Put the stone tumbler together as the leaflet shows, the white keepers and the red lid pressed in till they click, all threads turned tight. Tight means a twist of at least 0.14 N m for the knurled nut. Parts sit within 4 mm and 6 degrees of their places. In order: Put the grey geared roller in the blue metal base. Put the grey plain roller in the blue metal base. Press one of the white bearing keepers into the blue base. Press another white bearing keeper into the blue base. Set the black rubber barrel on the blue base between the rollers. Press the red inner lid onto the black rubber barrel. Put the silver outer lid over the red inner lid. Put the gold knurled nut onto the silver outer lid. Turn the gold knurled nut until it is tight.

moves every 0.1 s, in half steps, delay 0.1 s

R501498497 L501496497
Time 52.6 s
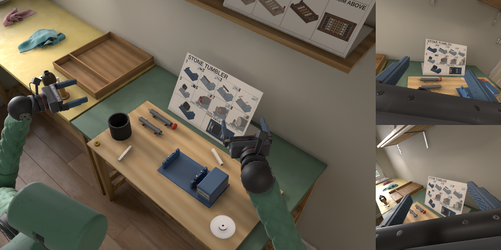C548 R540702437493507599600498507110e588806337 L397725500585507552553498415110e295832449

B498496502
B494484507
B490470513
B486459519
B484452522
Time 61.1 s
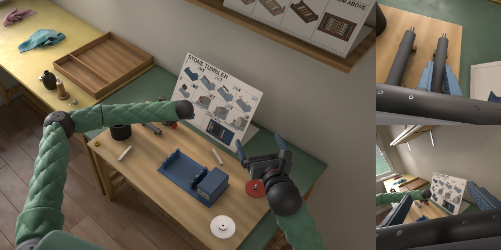C548 R549702419482507598598498518110e608805326 L464805541447570548567500574021e373749474

L511440463503500497500e512428497
L516436442504498494500e515412494
L521442423505498496500e524404490
L527452407505498496500e534408488
L530464402505498496500e536422488
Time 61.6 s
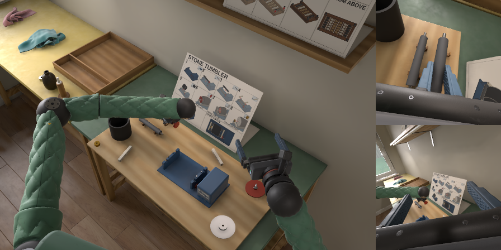C548 R549702419482507598598498518110e608805326 L467791528449569551567495574021e374727472

L528470398503498497500e537440490
L528474394503498497500e537458491
L530480393502498495500e543454489
L529486396e550462491
L532486392503498497500e556456488
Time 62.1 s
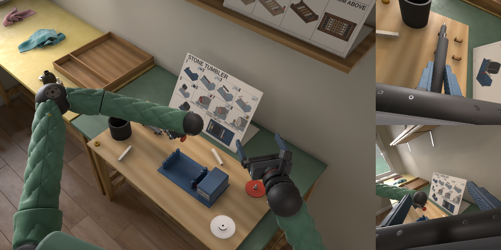C548 R549702419482507598598498518110e608805326 L475784501451569553566489575021e381709468

L531494390505498496500e563456485
L530498393503498497500e563474490
L529510400503498497500e565474489
L527522405504498494500e576472485
L521528423504498494500e565490491
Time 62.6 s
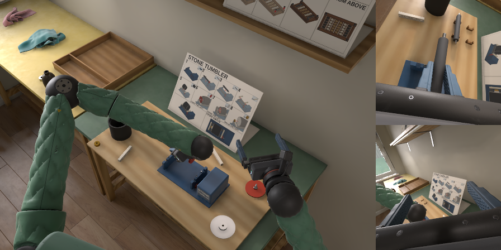C548 R549702419482507598598498518110e608805326 L483784473452568555564484575021e395697464

L514530445503500497500
L506526467501500497500
L503516486501500497500
hold
hold
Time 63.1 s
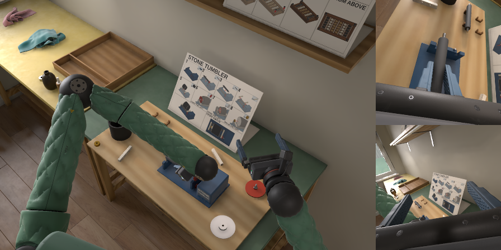C548 R549702419482507598598498518110e608805326 L488791460454568557563479575021e406697463

L497498499
hold
hold
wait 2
L496498500
hold
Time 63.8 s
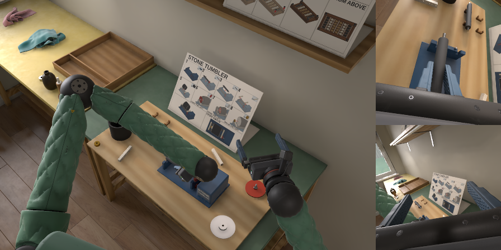C548 R549702419482507598598498518110e608805326 L488792460454568557563480575021e406697464

hold
hold
L497504499
L499512498499498498500
L499522498
L499528498499500498500
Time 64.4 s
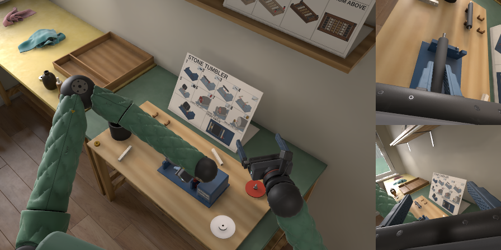C548 R549702419482507598598498518110e608805326 L487793460454568557563479575021e406698464

L497526499e507536512
L497520499e500544517
L497512499e500540515
L497506499e502528510
hold
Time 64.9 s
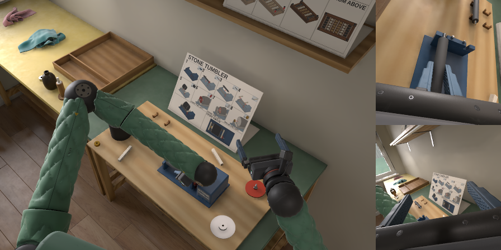C548 R549702419482507598598498518110e608805326 L488800460455569556563479575021e406706467

hold
hold
L497498499500500500515
hold
hold
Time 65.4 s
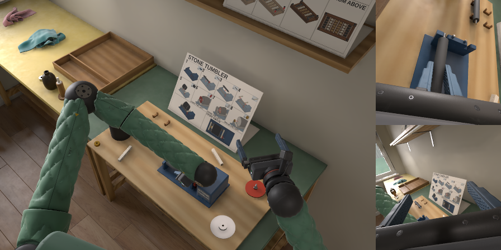C548 R549702419482507598598498518110e608805326 L488800460455569557563479575029e406707467

hold
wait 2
L497492499
L497484499
L496470501
L494458507498500501500
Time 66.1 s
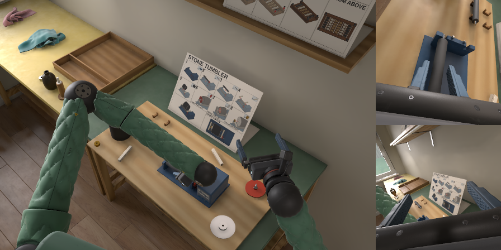C548 R549702419482507598598498518110e608805326 L487799459455569557563479575036e406706467

L487452520496500501500
L480452536495502504539
L469462558494502507500
L461476576494502507500e451496500
L455490587493502505500e447502502
